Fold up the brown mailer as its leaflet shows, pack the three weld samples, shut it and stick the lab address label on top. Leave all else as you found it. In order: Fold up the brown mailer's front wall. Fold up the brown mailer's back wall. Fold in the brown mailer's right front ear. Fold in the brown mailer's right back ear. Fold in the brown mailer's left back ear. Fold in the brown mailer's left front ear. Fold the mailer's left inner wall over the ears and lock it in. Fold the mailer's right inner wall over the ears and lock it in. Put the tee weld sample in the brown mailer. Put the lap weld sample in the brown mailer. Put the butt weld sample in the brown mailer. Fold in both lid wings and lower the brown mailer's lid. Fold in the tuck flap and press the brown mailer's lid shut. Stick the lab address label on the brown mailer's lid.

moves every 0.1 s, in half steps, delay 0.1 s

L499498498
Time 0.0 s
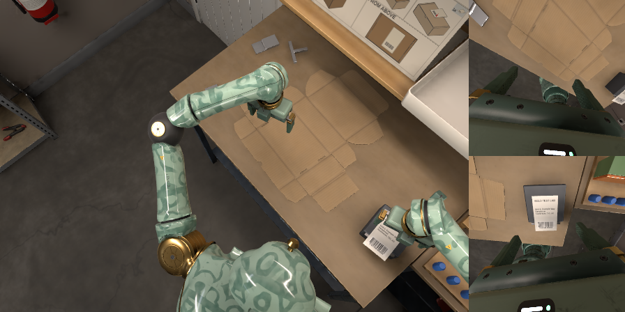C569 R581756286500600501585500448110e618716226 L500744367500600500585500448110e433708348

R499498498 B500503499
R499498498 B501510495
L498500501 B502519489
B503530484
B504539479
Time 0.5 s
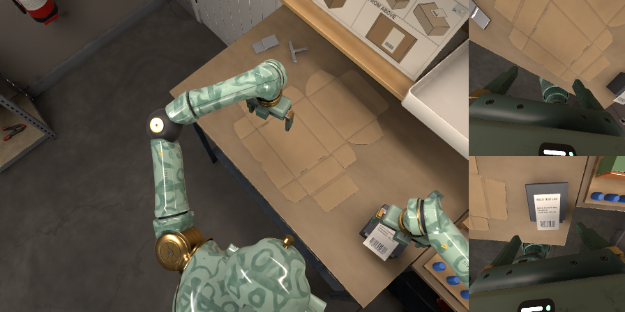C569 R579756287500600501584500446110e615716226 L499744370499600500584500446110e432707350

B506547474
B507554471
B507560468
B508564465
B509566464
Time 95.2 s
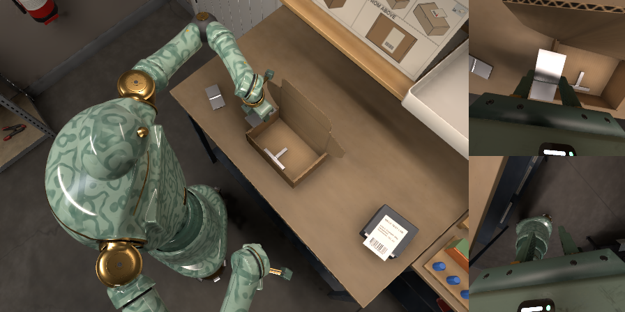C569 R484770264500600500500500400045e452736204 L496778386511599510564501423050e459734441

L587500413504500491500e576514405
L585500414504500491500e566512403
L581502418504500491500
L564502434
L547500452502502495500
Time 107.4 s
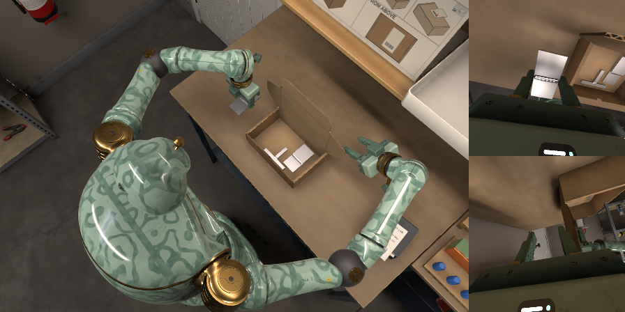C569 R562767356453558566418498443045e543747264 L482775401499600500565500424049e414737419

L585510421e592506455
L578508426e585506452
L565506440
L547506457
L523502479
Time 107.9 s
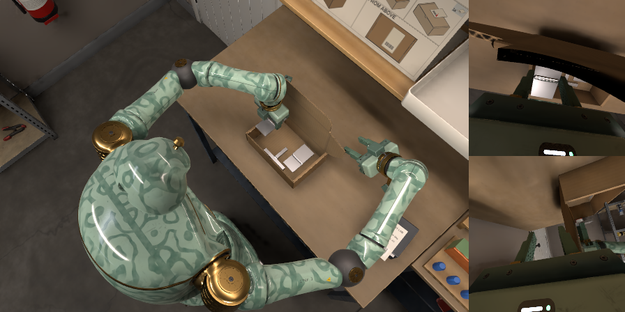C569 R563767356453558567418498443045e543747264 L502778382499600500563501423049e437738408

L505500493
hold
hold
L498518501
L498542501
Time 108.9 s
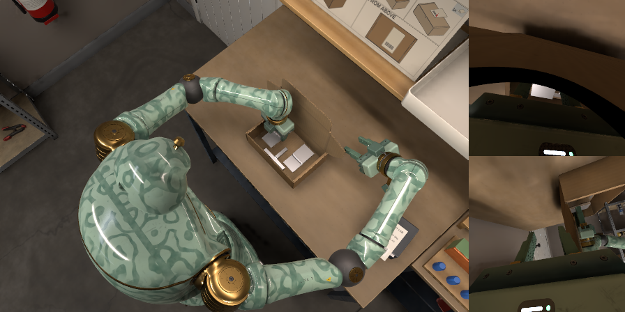C569 R563767356453558567418499443045e543747264 L505798379500600500564500423049e437754402

L499532498500500500512
L500516500
hold
hold
hold
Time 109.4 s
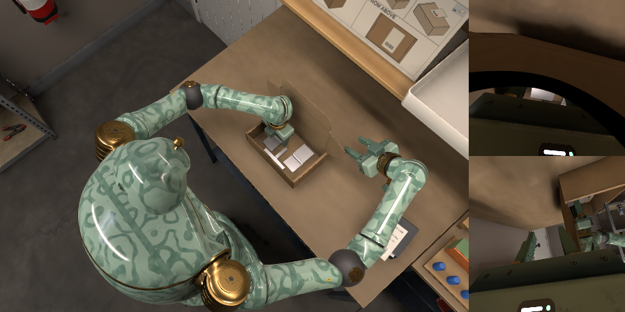C569 R562767356453558567418498443045e543747264 L505804379500600500564500423061e437756400

L499504498498500501500
L499508498496500505500
hold
hold
hold
R483496489500492500500 L498508501
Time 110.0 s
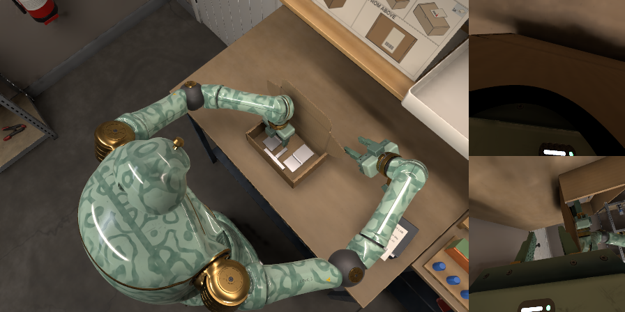C569 R562767356453558567418499443045e543747264 L505805379498600498564500423061e437756400

R465494480501486502500 L498510501
R453492475503482501500 L498512501
R447492478503480501500
R441490491505482504500
R437488509509486509500
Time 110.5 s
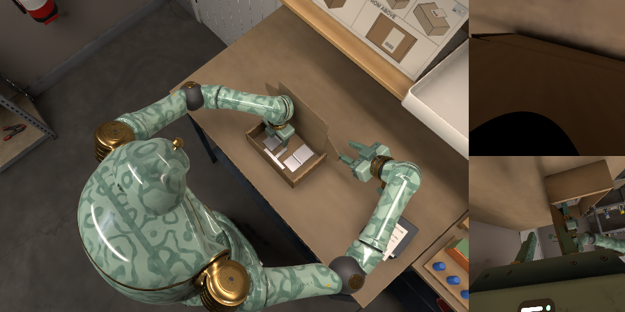C569 R554766351445557561425499434045e543749259 L505805379498600499564500423061e437756400

R439484526515494515500
R447480540517502518500
R459478547517510518500e484534513
R470482550515512515500e483532518
R482486551513512511500
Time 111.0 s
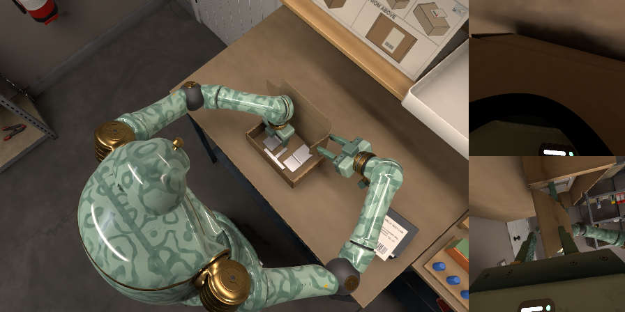C569 R539762358438541567427499432045e540756261 L505805379498600499564500423061e437756400

R490492544509510509460 L498508501
R496496527505506504460 L497488499500500500500
R498500510501502502460 L496462497501500497500
L493424495503500496500
L490400494504500495500
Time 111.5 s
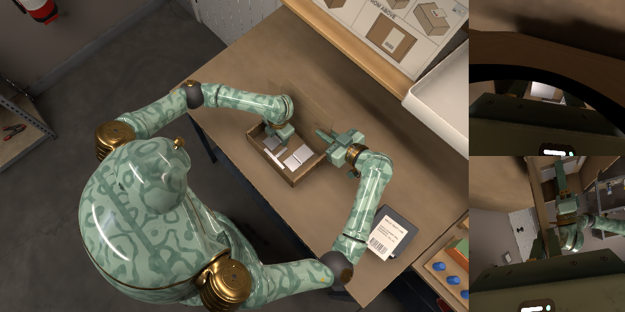C569 R537760366439534572424499436008e538758264 L505802379499600499564500423061e437754401

L489400497503502494500e499444528
L485420506500506491500
L476438519493512488500
L469452535489520483493
L455462551482530475500
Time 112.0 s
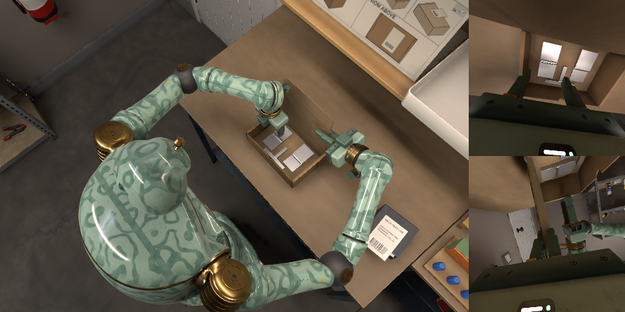C569 R537760366439534572423499436008e538758264 L501779381508600498559494420061e431743411

L443466567479538468496e390546532
R498498501 L434468576477542465500e380550521
L433468579475542466495e387540513
L446470572471528472500
L460474565464508483500
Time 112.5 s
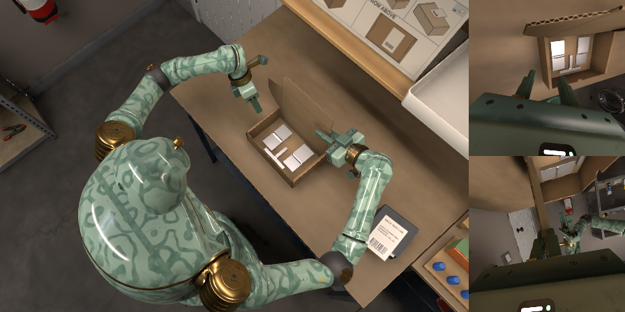C569 R537760366439534572423499436008e538758264 L486770399531591471523464410045e403753416

L483476557455478501500
L501478549448452517500
L517482541445438529500
L525486534446432535500e514482506
L531488529447428537500
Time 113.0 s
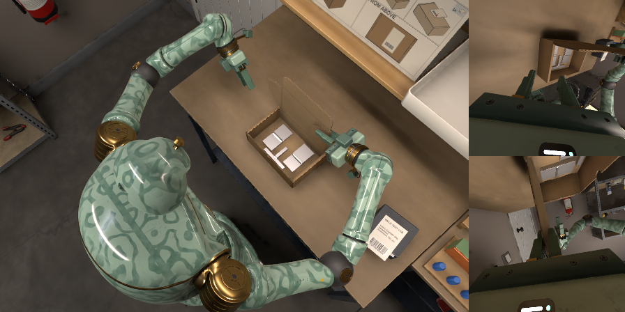C569 R537760366439534572423499436008e538758264 L484765411537577448547436439045e400749418

L532490526448426539500
L534488525449428541500
L535490527449428541500
L535490527449428541500
L535490527449428541500
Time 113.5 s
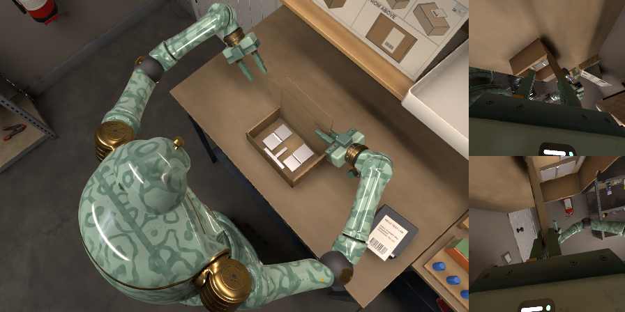C569 R537760366439534572423499436008e538758264 L493762419548566442586450513045e404744420

L537492523450430538500
L539498518454438536500
L540506503464458526500
L540516485478480514500
L540522474488496504500
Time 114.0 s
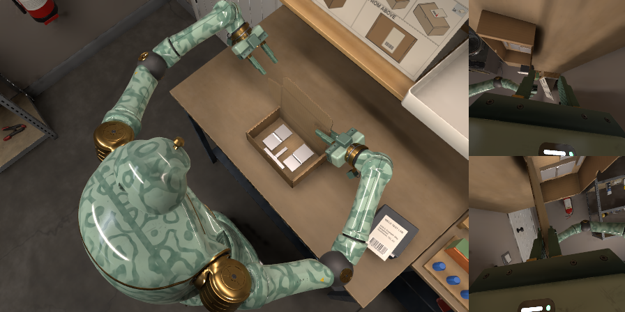C569 R537760366439534572423499436008e538758264 L504762423558560445570498572045e410741419

L534524470495506498500
L520514478498506496500
L506504490
hold
hold
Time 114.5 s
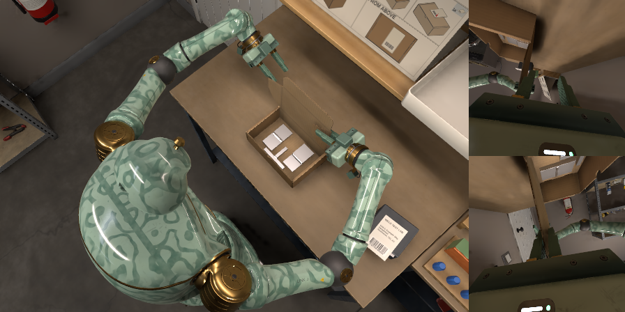C569 R537760366439534572424499436008e538758264 L510766418557558442571501570045e414743418

L483502482500510500500
L466506462500520500500
L463506447497526499500
L471500438495524496500
L492494430489518492500
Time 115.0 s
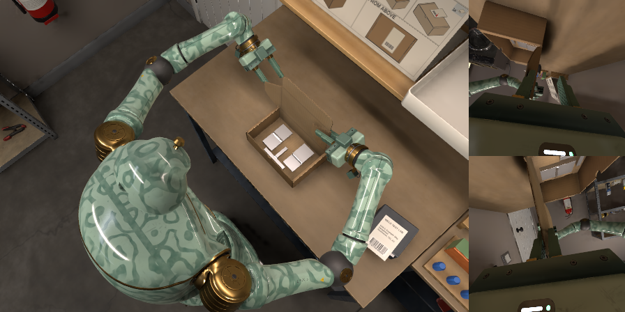C569 R537760366439534571424499435008e538758264 L505766412551557435578501562045e412745418

L510488425482508487500
L524480439481498485500
R497500499501502497500 L526478459484490486500
R489500492510502490500 L510488472497492481500e483532489
R481500485518502479500 L490502478512496476500
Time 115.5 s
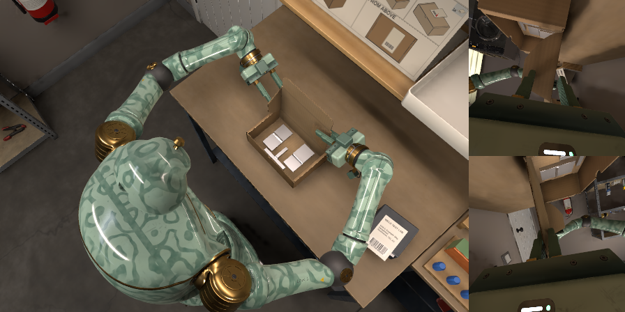C569 R537760366439535571424499435008e538758264 L507763397553543427581500559045e410751416

R472504477528500467500 L476508477525500466500
R464508471534500461500 L469514476533500460500
R463514470538500457500 L468518474535500456500
R463520470537500455500 L468522474535500456500
R464526471535498456500e450556454 L471526475535500456500
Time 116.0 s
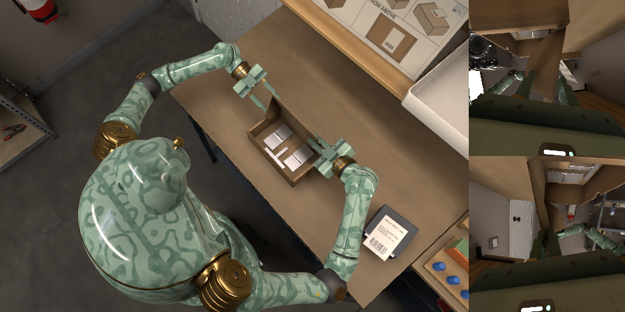C569 R530762360450532580428537441008e533767251 L502766391566539436575463555045e396760413

R468530474535498459500 L474530477535500456500
R473528480531498465500 L482528483529500462500
R481524485524500473500 L485520490522500473500
R491514491513500486500 L479504502512500484500
R495506496 L467486515506500494493
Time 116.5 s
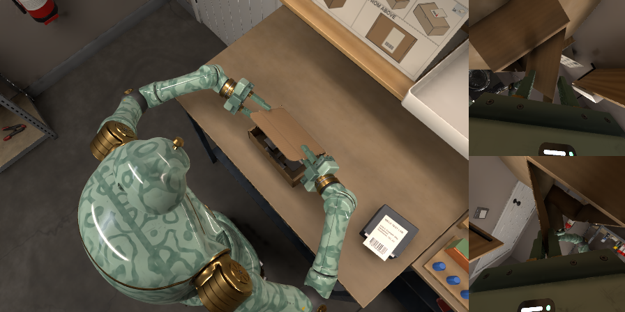C569 R523768354460523589448574457008e521780242 L496773386579530446555427539045e383771405

R499502498500498500500 L465472519506504499500
L469464514513512502488
L481458499525522505500
L491452487539532504485
L498446476548540506500
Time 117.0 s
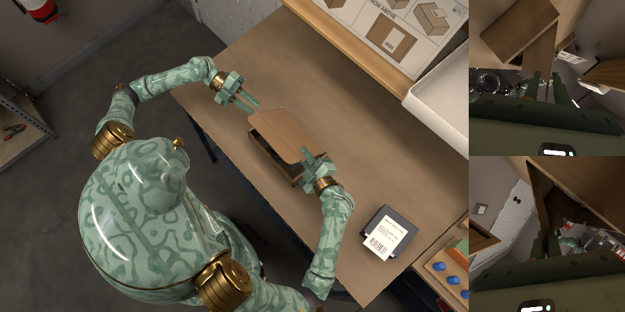C569 R522769354460523589450576458008e520780241 L488766389575536444557422526026e378764409

L502442470554544507489
L512444459554544507500e596442535
L523450449550540505500e607446522
L538464435539532504500e609454509
L547474423531526504500e611460495
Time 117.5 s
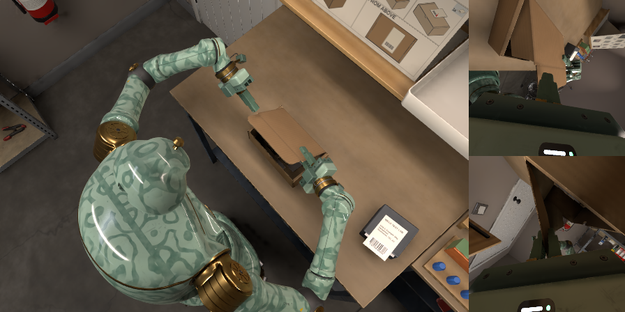C569 R522769354460523589450576458008e520780241 L490752380551565444560426468000e399750418

L558482413527522504500e616464483
L559482412523518501500e613462474
L552486423519514501500e594468472
L537492442514510501500
L522506465507506501500
